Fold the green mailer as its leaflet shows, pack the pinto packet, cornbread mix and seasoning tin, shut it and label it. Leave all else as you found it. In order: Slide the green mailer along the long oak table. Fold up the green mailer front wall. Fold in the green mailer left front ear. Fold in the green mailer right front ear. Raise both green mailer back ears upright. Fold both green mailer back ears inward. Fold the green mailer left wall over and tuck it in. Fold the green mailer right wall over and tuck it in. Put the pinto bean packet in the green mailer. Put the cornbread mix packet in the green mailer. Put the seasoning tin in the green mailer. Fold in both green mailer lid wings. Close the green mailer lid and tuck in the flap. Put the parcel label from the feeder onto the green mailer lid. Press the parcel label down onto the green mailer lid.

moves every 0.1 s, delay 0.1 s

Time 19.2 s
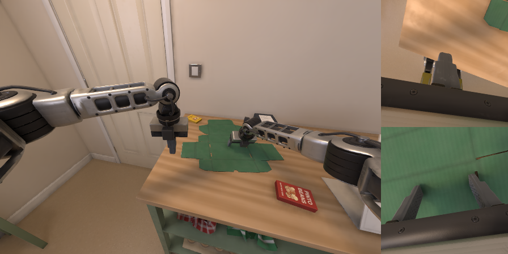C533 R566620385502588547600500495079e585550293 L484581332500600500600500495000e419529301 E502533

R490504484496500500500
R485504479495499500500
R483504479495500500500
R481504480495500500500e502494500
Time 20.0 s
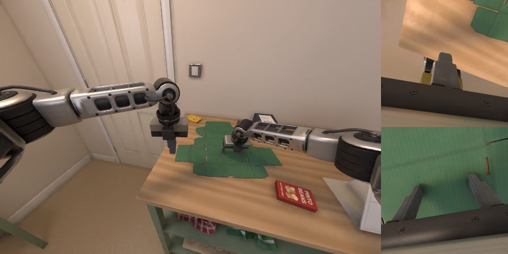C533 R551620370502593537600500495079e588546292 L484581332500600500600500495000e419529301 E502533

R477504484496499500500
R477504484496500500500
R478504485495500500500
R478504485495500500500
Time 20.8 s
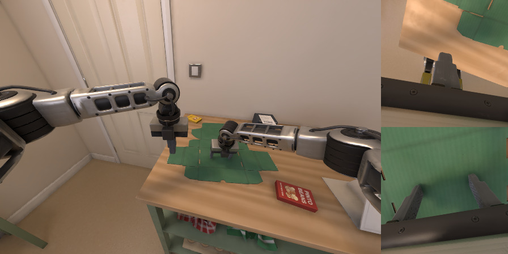C533 R537620362502595530600500495079e583546295 L484581332500600500600500495000e419529301 E502533

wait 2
R499505498
R498506497 L498500501
R494506494498499500500 L490499503501500497500
R490506491 L481499504503499493500
R486507488497499500500 L474505501505498488500
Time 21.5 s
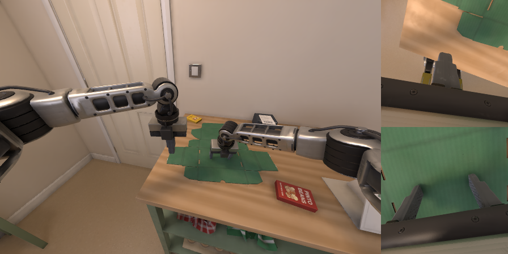C533 R536620361501596530600500495078e582545295 L481581333504600501600497496000e412530299 E502533

R485507488497499500500 L473512496507498484500
R486507487497499500500 L481519488507498484500
R486507487497499500500 L491525481506498485500
R486507488497499500500 L499526477505498487500
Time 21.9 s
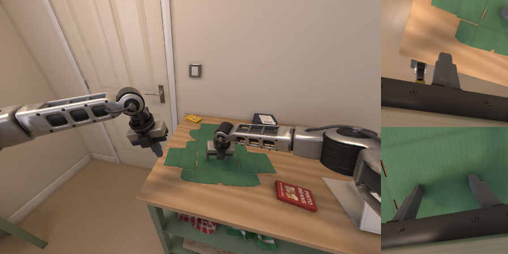C533 R531620357501596528600500496079e581545296 L472587329526596511597475497000e393538286 E502533

R485507488497499500500 L503526475505498489500
R485507489497499500500 L506525473504498490500
R486507490497499500500 L507524472503499490500
R485507489497499500500 L508523472503499490500
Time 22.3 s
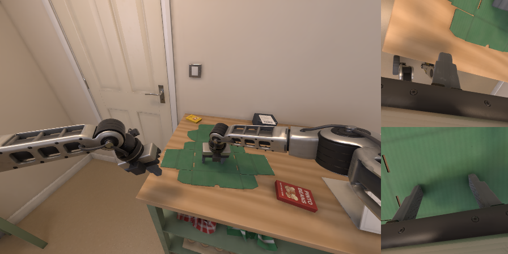C533 R526620354501597525600500497078e578546297 L473598318541589519591458497000e385545276 E502533

R484507489497499500500 L509522471503499491500
R484507489496499500500 L509520471503499491500
R485507489 L510519470504499491500
R485507490497499500500 L510518470504499491500
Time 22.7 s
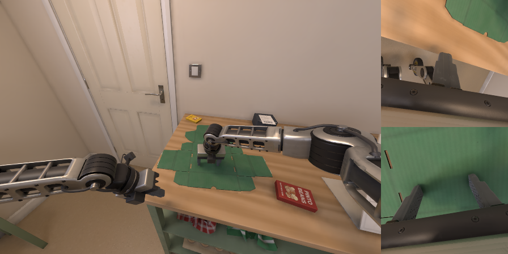C533 R520620351501598522600500497078e575546298 L477608304553581524584446496000e380551267 E502533

R485507490497498500500 L510517470503499490500
R484507491497498500500 L509514473503499491500
R484507490497499500500 L507510478503499493500
R485507490497499500500 L505505488502500495500
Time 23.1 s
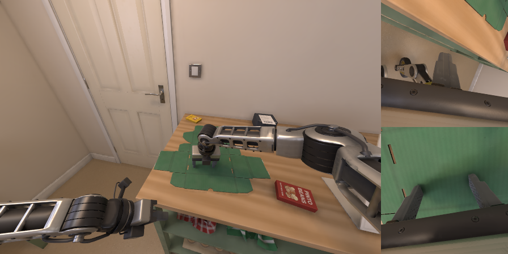C533 R514621348500598520600500499078e571546298 L482615291564572528576435495000e378557260 E502533

R485507490497499500500
R485507490497499500500
R484507490497499500500
R485507490497499500500
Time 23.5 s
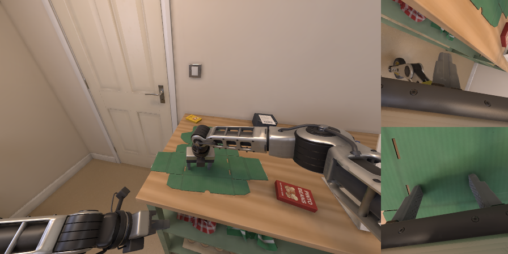C533 R509621345500599517600500500078e567547299 L483615289566569529574433494000e378558259 E502533

R485507490497499500500
R486507490
R486507489498499500500
R486507488
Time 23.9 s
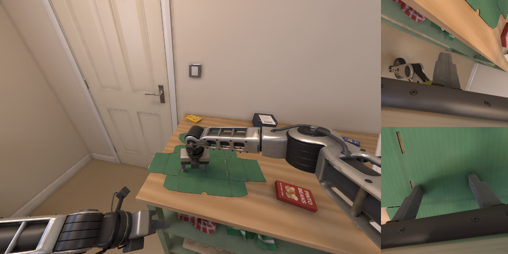C533 R503621342500599515600500500079e563547300 L482615289566570529574433494000e378558259 E502533

R486507487499498500500
R488507486
R489507485
R490507485498499500500
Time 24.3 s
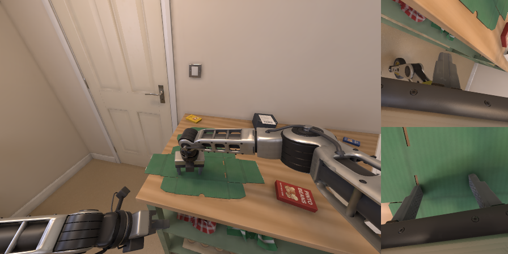C533 R498621337500599515600500502079e561547300 L482615289566570529574433494000e378558259 E502533

R491507483498498500500
R493507482
R496507481
R497507481499499500500
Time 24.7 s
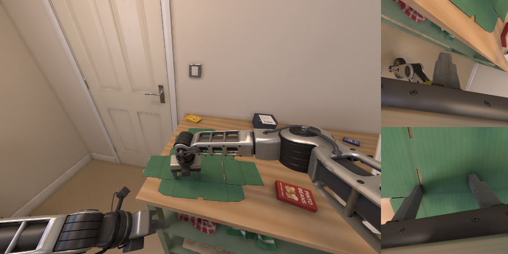C533 R495621333499599515600500504079e561547300 L483615289566570529574433494000e378558259 E502533

R499507482
R501507481498499500500
R503507481
R504507481
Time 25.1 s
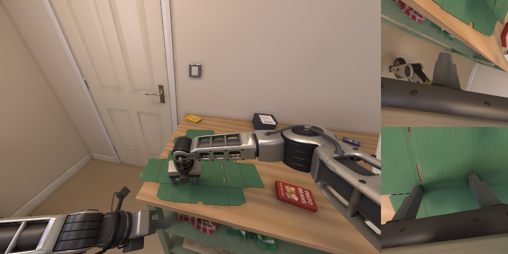C533 R495621326499599515600500505079e562547300 L483615289566570529574433494000e378558259 E502533

R505507482
R505507482498499500500
R505507483
R505507488
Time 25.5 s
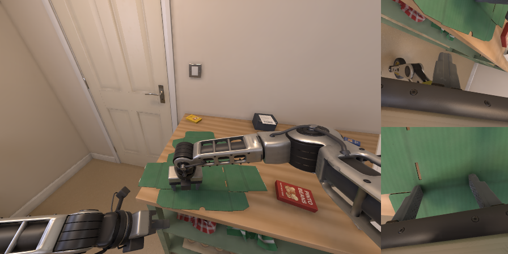C533 R496621320499599515600500506079e565547299 L483615289566570529574433494000e378558259 E502533

hold
hold
hold
R499507492
R497507488
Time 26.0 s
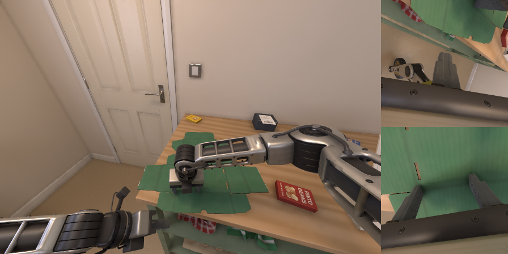C533 R496621319499599515600500506079e565547299 L483615289566570529574433494000e378558259 E502533

R494507486
R493507486
R492507485
R493505486
